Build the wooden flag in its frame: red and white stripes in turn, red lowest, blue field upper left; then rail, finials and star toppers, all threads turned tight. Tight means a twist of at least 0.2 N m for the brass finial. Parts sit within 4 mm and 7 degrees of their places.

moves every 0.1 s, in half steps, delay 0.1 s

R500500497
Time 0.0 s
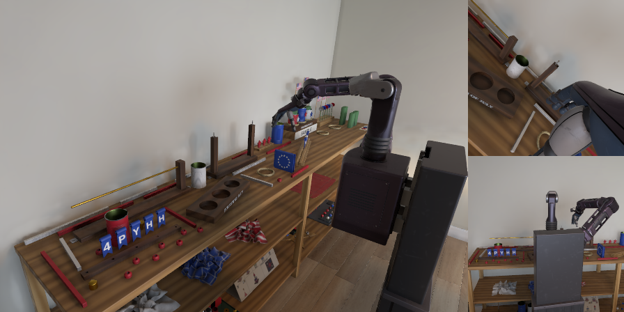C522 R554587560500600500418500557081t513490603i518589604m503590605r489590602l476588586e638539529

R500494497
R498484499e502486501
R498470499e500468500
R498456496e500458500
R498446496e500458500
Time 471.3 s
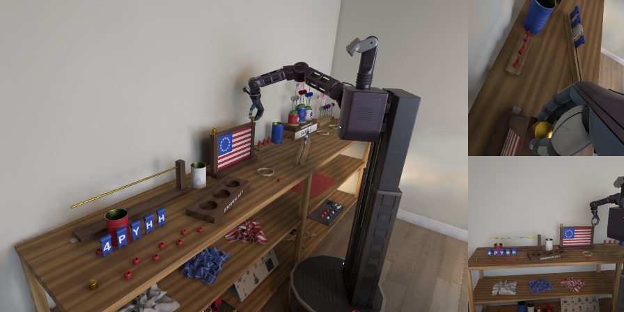C522 R529608681462590479579543544024t511520605i519555605m504557606r490550602l477552592e591540672

R505494496501470497500t499495500i500504500m500505500r500506500l500506500
R499498498509440490500t500495500i499507500m500506499r500511500l500512500
R493500498518412485500t501497500m500503499r500509500
R492498494524396485500t502500500i499503500r500507500e493484487
R495498493528394488500r500503500e507476495
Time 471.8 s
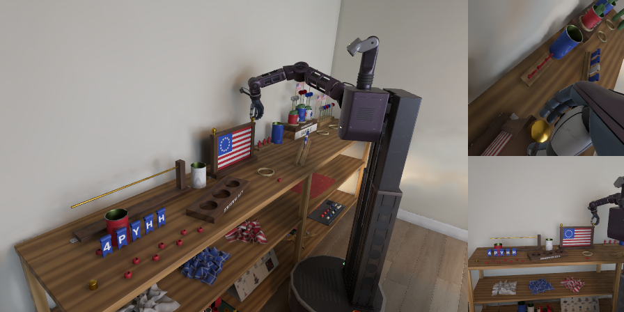C522 R529608681483595473548532582035t511515605i518563605m504563605r490561602l478564592e591539671

R499496492530394494500l499500500e525484517
R502498493530392500500e543506544
R504498492530394506500e559528564
R504500492525394510500e573548574
R502498493514394510500e579566574
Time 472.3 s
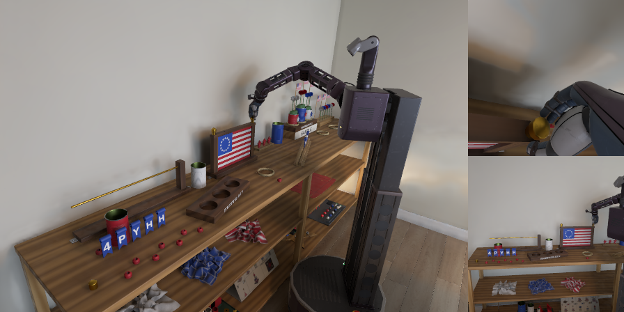C522 R529608680502600495456506590035t512516605i518563605m504563605r490563602l477564592e599539678

R501496497505396507500e577568562
R502498499501396504500
R502498499501402502500
R500498500501436502500
R500498500
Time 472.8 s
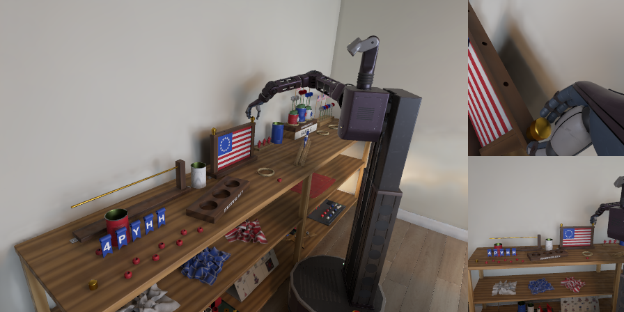C522 R529607680500600500402500519035t512516605i518563605m504563605r490563602l477564592e616552691

hold
hold
R501500497t500511500i500489500m500489500r500489500l500490500
R501500497499506498500t501506499i500497500m500498500r500494500l500495500
R501500497499508498500t502518495i500491498m500495498r500494500l500495500
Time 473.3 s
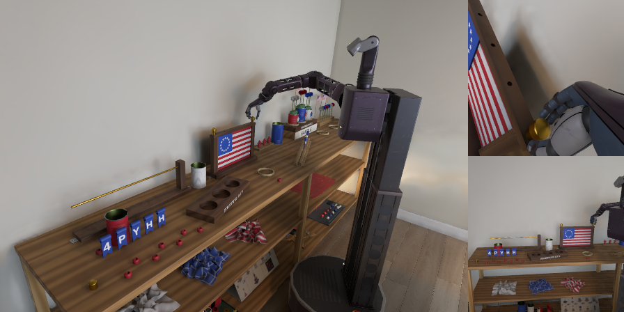C522 R529607680500600500401500516025t512521605i518558606m504558606r490558603l476559592e617552692

R501500497500510500500t503528489i499485495m500493497r500498500l500498500
R501504497501526502500t504534483i499481493m500490496
R499510498500544500500t504532484i499481493
R497514499500552500500t505532483i499479492m501489496r500497500l500497500e474490488
R498514501499554498500m501488496
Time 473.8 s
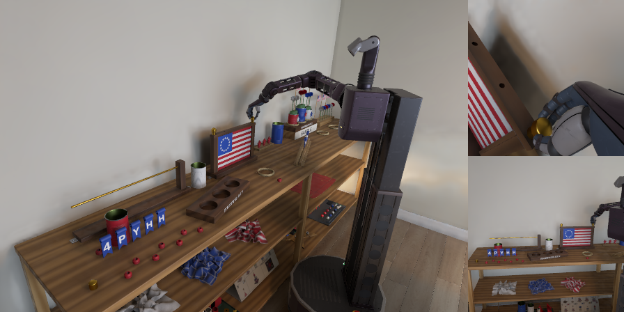C522 R529608679499600500408499539018t509527603i518557605m503558604r490554603l477556592e615552691

R499514503499554498500t510532484
R499514504499554498500m500487496
R501514504501556497500
R501514504501552496500t513532483i500480493
R501514504499534498500
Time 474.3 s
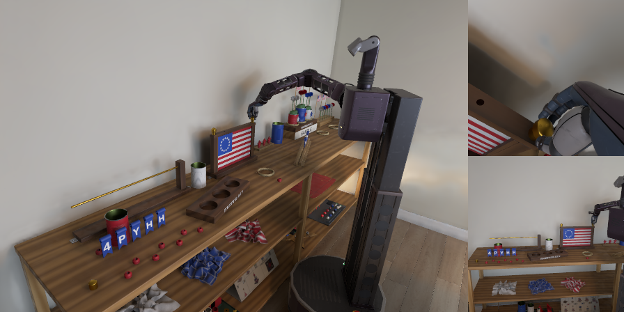C522 R529608679499600500436499577018t505527603i517556604m503558605r490552603l477554592e607549687

R504514505499514498500t516532483
hold
hold
R501504504499500498500t513525490i496485495m501490497
R501496504499496498500t505509498i498495499m500497499
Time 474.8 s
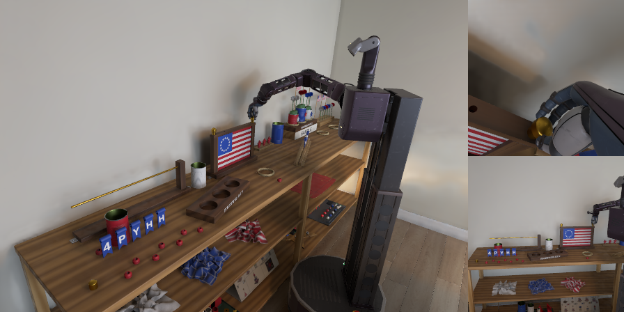C522 R529608679499600500444499583016t506528602i521555605m503558605r490552603l477554592e604549685

R501496504499488498500t500499500i500501500m500501500r500501500l500501500e510490503
R503496501499474498500t500498500i501503500m500503500r500504500l500504500
R502498499500446500500t500497499i501505500m500506500r500506500l500506500
R502498499500418500500t503492500i499508500r500509500l500510500
R504498499500404500500t505491501i497504500m500502500r500508500
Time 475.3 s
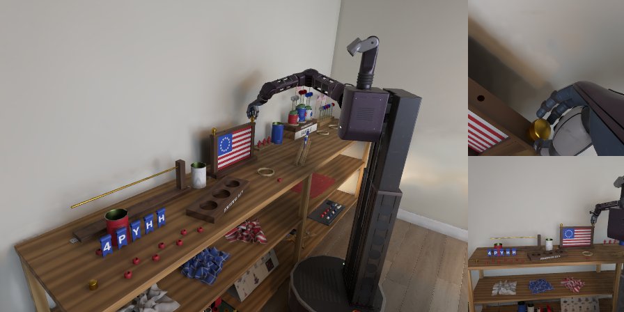C522 R529608680500600499422500563026t507522603i522559605m503562605r490557603l477559592e609549688

R503498497501408502500t505494501
R501498496501442502500t503498501i498500500
R499498498501478502500
Rt501501500i499500500
R501498497
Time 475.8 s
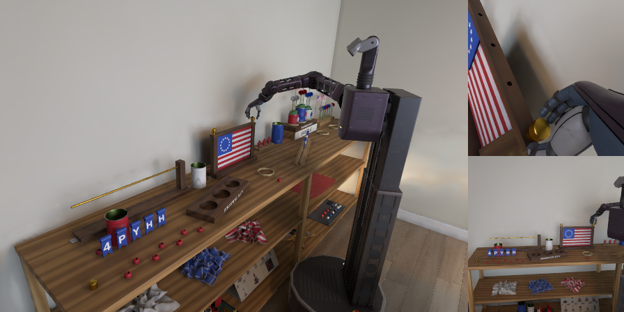C522 R529607680500600500401500514035t512515604i518563605m503563605r490563603l477565592e617553692

Rt500506500i499495500m500494500r500493500l500495500
R501500497500504500500t500504500i500497500m500498500r500494500e499492498
R501500497500506500500t501515497i500493499m500496499l500495500
R501498496500506500500t500503500i500496500m500495500r500494500l500495500
R501500496500510500500t500497501l500495500
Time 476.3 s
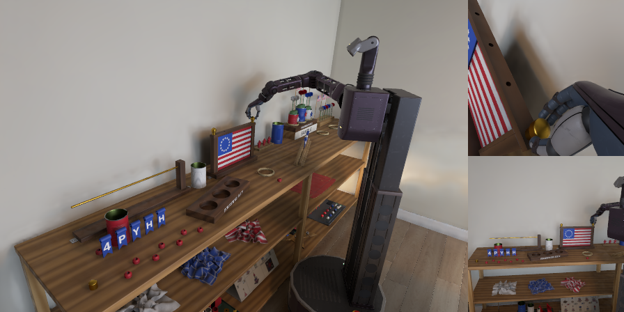C522 R529608680500600500402500517022t513523604i518558605m503558605r490557603l477559592e617552692

R501504497500526500500i500502501m500499501l500495500
R501512497500542500500t502513497i500494499m501498499r500499499l500498500
R501512497500550500500t503529489i499486496m501494497
R501508497500554500500t504531486i499484494m501492496r500501500
R501506497501554497500t505532484i499483493m500490496
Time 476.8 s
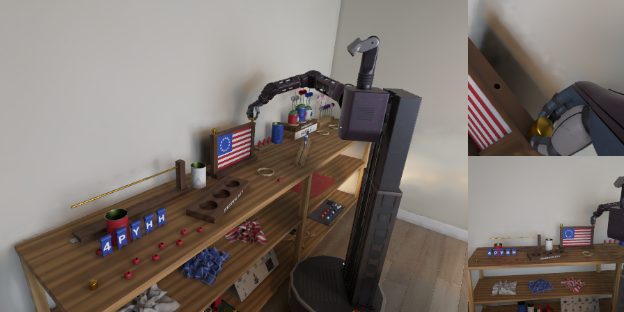C522 R529609680499600500412500548020t511525603i518557605m504557605r490553602l477555592e614551690

R500506500501554497500t507532484i499481493m500488495e465486480
R501506502499554498500t510531485
R501504502500552500500
R501504502500532500500t514531484
R503504503499512498500
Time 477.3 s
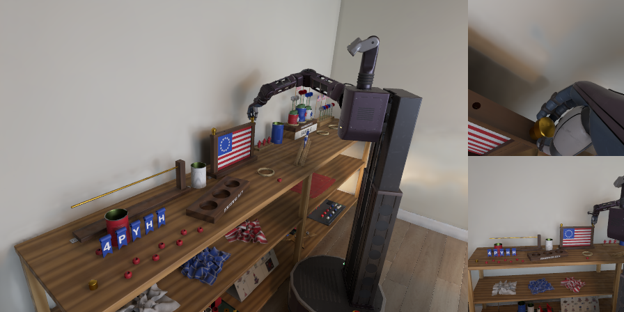C522 R528609679499600500442499582017t504527602i520554604m503558605r490553602l477555592e605549685

Rt518531484i497485494m500487495
R503504503501502497500
Rt519532483
Rt514525490i498488496m500490497
R503496503499500498500t505509498i499495499m500497499
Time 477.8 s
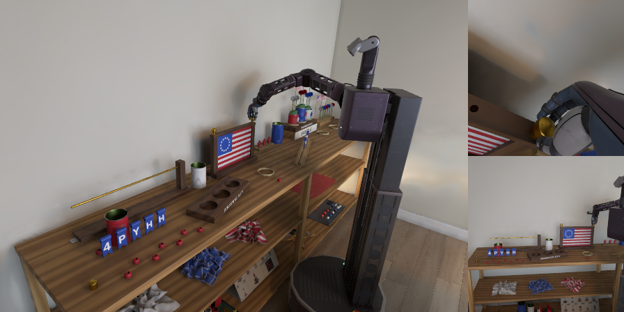C522 R529609679499600500444499583017t505526603i520555604m503558605r490553602l477555592e604549685

R503488503499496498500t499499500i500501500m500501500r500501500l500501500
R503488501500488500500t499497500i500503500m501503500r500504500l500504500
R502490499500474500500t499496499i500505500m500506500r500506500l500506500
R503494497500444500500t504492500i499507500r500509500l500509500
R503498497500418500500t506493501i498504500m500502500r500506500e552510528
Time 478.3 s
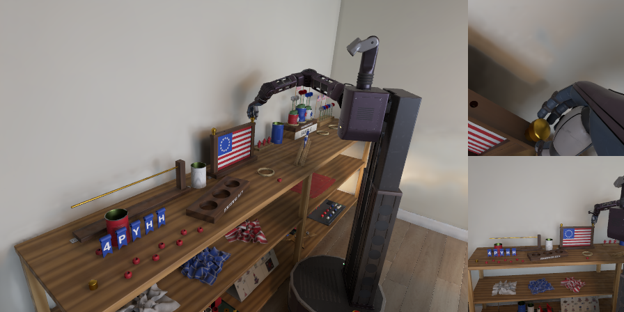C522 R529608680500600500432500573027t505521603i520559605m503562605r490558602l477560592e607549686

R503498497500406500500t506496501
R503498497501410502500t504499501
R501498497501442502500
R499498498501478502500
Rt501500500
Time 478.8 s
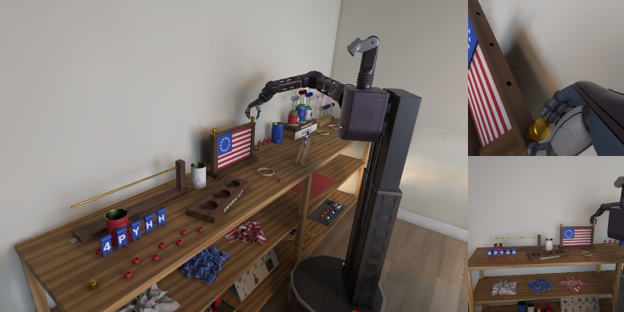C522 R529607680500600500401500515034t512516604i518562605m503563605r490563602l477565592e617552692

R501498497
Rt501506500i499495500m500495500r500494500l500495500
R502500499500504500500t501504500i499497500m500498500r500495500
R501500497500506500500t501515497i499494499m500497499r500495500l500495500
R501500496499506498500t500504500i500497500m500496500r500494500l500495500
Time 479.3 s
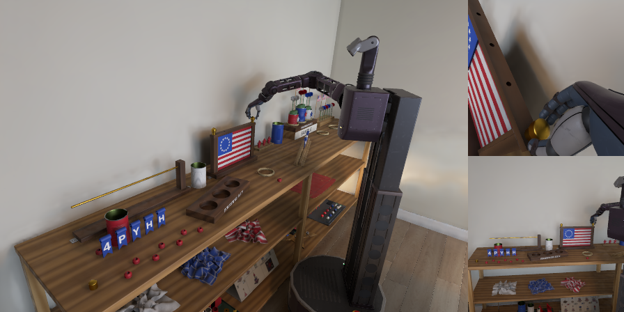C522 R529607680500600500401500516027t513520604i517559605m503560605r490558602l477561592e617552692

R501500497500510500500t500497501l500495500
R501504497500526500500t500496501i500502501m500496501r500496500l500495500
R501510497500544500500m500496500
R501512497500552500500t500508498i500497499m500499499e477490489
R501508496500552500500t502524493i500488497m500495498
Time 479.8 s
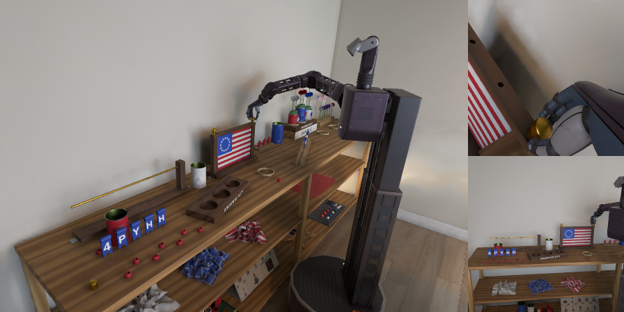C522 R529609680500600500408500539025t513520605i517559606m503556605r490552602l477554592e615552691

R501502496500552500500t504535484i500481493m501491496
R499500498500554500500t506535482i499481493m501489495
R499500498500554500500t507534483i499479493m501487495r500499500l500499500
R498498501500550500500
R498496501501532502500t511532484i498480493m500487495
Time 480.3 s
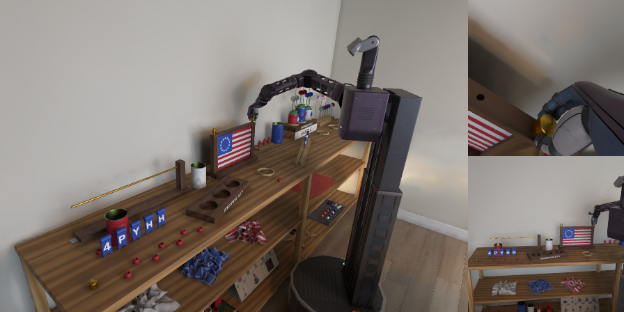C522 R529610680500600500437500577015t507527603i519555605m504554605r490552602l477553592e607550687

R498494501m500490496
Rt514530485i497483494
Rt515529487i498484494m500491496
R501492502t512522492i499488496m500493497
R500482500502500499500t503508498i500496499m500498499
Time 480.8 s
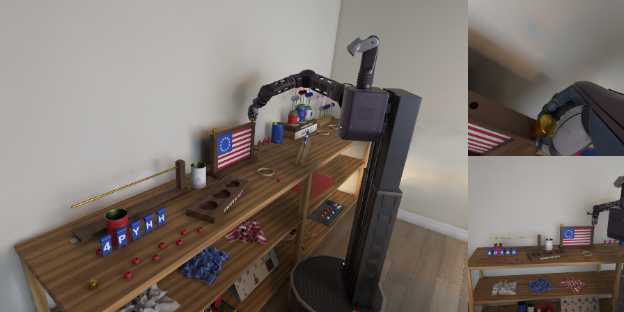C522 R529610680500600500444500583015t507527603i518555605m503554605r490551602l477553592e604550685

R500474500500496500500t499499500i500501500m500502500r500501500l500501500e504484499
R500472500501486502500t499498500i500502500m500503500r500504500l500504500
R501478497501472502500t499497499i500504499m500504499r500506500l500506500
R501494497500444500500t503493500i499508500m500507500r500509500l500509500
R501500497500418500500t505493501i499507500m500505500r500508500l500509500
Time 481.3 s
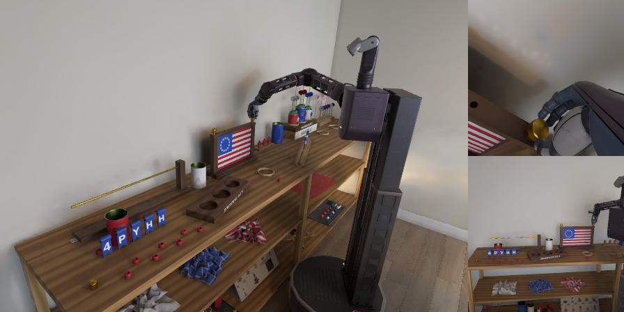C522 R529607680500600500432500573024t506522603i519559605m503558605r490556602l477558592e607548686

R504500499500406500500t505495501i499502500
R503500497501410502500l500502500e541514519
R501498497499442503500t502500500
hold
hold
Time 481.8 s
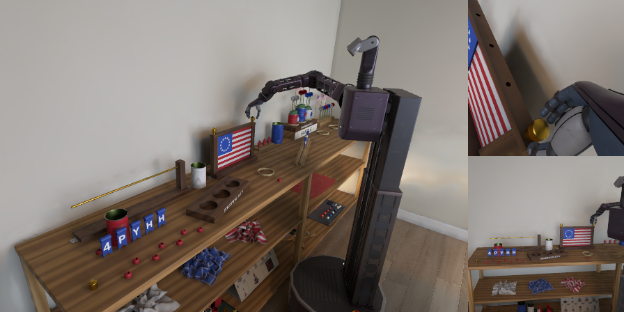C522 R529607680500600500401500515034t512516604i518563605m503562605r490563602l477565592e617552692

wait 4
R501500497
hold
hold
hold
R501498497502502499500t501511500i500489500m500490500r500489500l500490500
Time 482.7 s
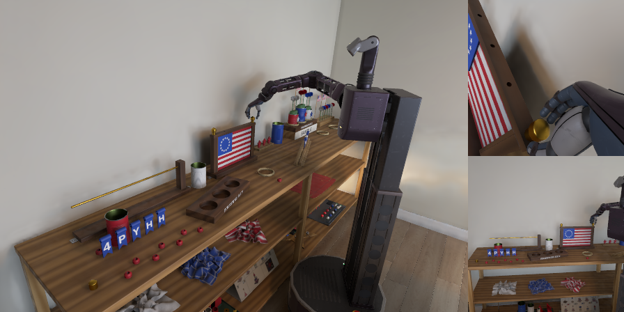C522 R529607680500600499401500515034t512516604i518563605m503562605r490563602l477565592e617552692

R501498497502506499500t501505500i500498500m500499500r500495500l500495500
R501498496500506500500t502517496i500492499m500496499r500495500l500495499
R501500496500510500500t500501500i500498500m500499500r500496500l500495499
R501504497500526500500t501514496i500491498m501494499
R499510498500544500500t503526490i499485495m501492498l500497500
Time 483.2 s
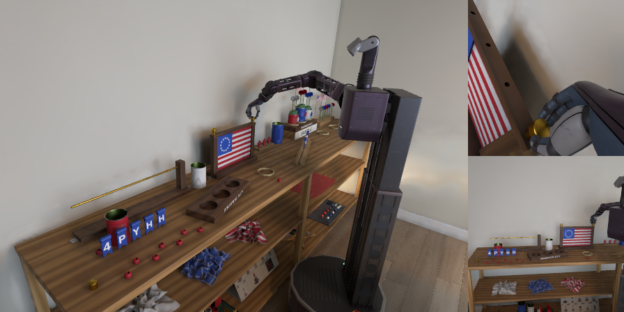C522 R529607680500600500403500522022t513523604i518557605m503557605r489554603l477555591e616552692

R499512498500552500500t505534483i499481493m500490496
R499514498500552500500t507534483i499481493m500490496
R500514500500554500500i499480493m500488496r500498500l500499500e469490484
R499512503499554498500t511533484
R499512503501554496500t513532484m501486495
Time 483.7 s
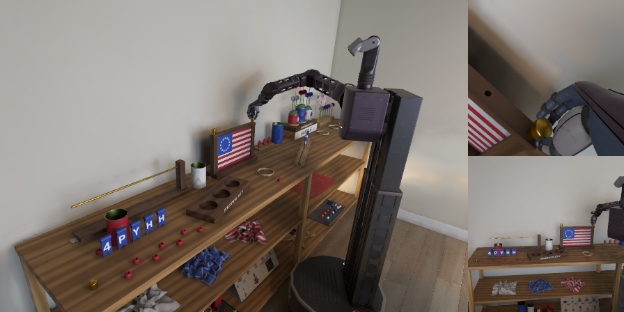C522 R529608680498600500423499564016t506527602i521554605m503557605r490551603l477553591e611550689

R499512503501552497500t515532484i495482493
R501512502499534498500
R501512504499514498500t520529486i496485494m500487495
R504512505t521528487i497486495
Rt522528487i497487495m500488495
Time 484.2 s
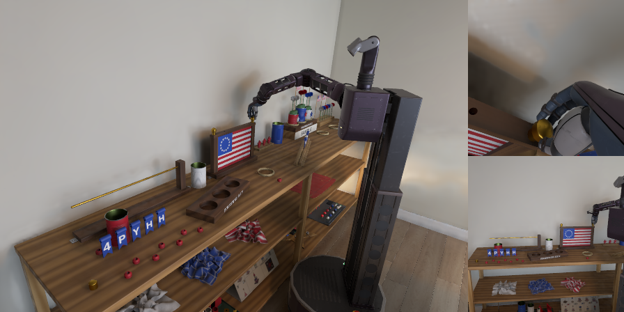C522 R528608680499600500444499583016t503527602i520553604m503557605r490550603l477553591e604549685

Rt514521493i498490497m501491497
Rt506507499i500496499m500497499
Rt499499500i501500500m500501500r500501500l500501500
Rt499497500i500502500m500503500r500504500l500504500
Rt499496499i500504499m500506500r500506500l500506500
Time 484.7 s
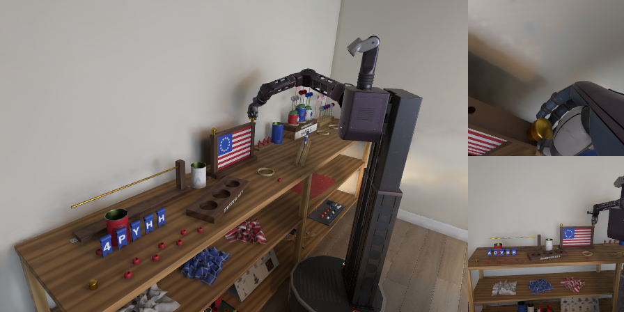C522 R529609680499600500444499583020t503524603i520556605m503557605r490551603l477553591e604549685

Rt505489501i499509500m500507500r500513500l500510500
Rt509489501i498508500m500504500r500509500l500509500
Rt508494502i498504501r500507499
R501496496t505499501
R501486497r500501500
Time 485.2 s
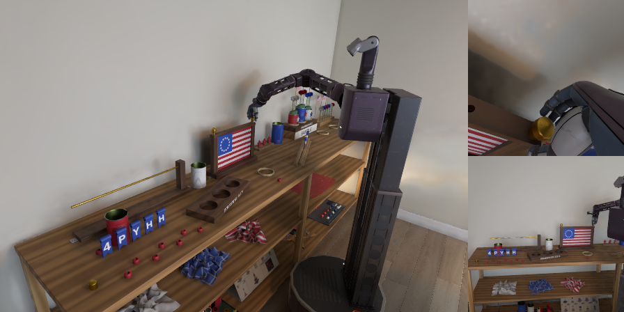C522 R529609680500600500445500583038t510513604i518564605m503564605r489563602l477565592e604549685

R501472497t502501500
R503462497t501501500
R503460497
R501474497
hold
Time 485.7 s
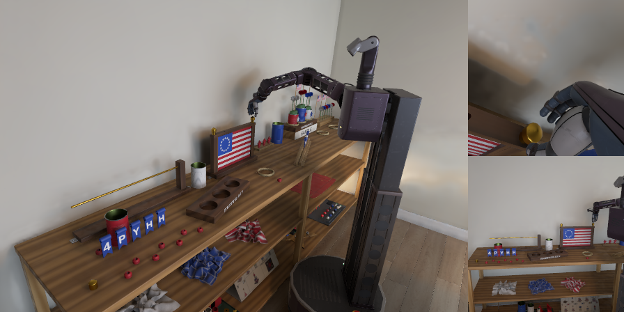C522 R529602680500600500445500583037t512515604i518564605m503564605r489564602l477565592e605547685

hold
R501498497
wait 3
R501498497
hold
hold
R513492512t500505500i500495500m501495500r500495500l500495500
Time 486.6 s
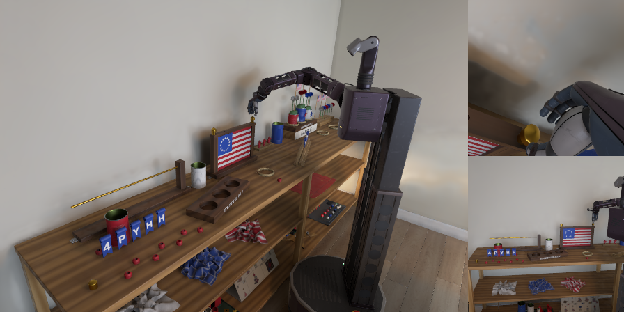C522 R529601680500600500445500583036t512515604i518564605m503564605r489564602l477565592e605546685

R526492531500498500500e534498518
R536504547500494500500i500495500m500495500r500495500
R537522557500490500500t500504500m500499500
R534548564500486500500t501514497i499492498m500497499
R530568566500482500500t500504499i499497499m500499500
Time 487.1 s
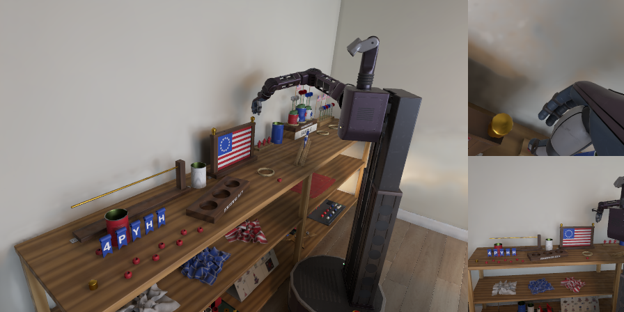C522 R536604691500600500440500580024t513521604i518557605m503558605r490558602l477560592e614548690

R526580567500480500500t500497500i500502500
R524584568500478500500
R524584566502478499500t500496501
R524584566503478501500
R520584563501480502500e511542507
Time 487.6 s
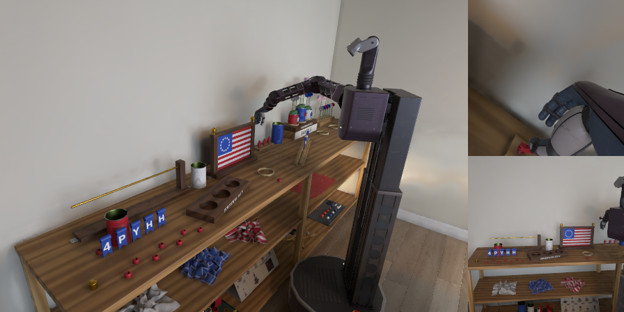C522 R542626710501600500426501567024t513521604i518558605m503557605r490558602l477560592e624559695

R518580557501482502500
R515572548501486502500
R508564535500488500500
R503554520
R499542509
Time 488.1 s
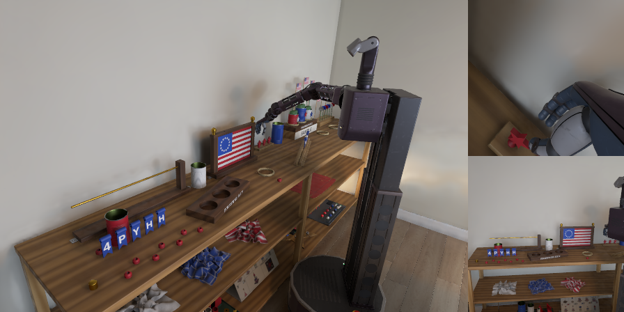C522 R546646723500600500417501555024t513521604i518558605m503557605r490558602l477560592e623568694

R498522501
R499506498501500502500
hold
hold
R501514496500502500500
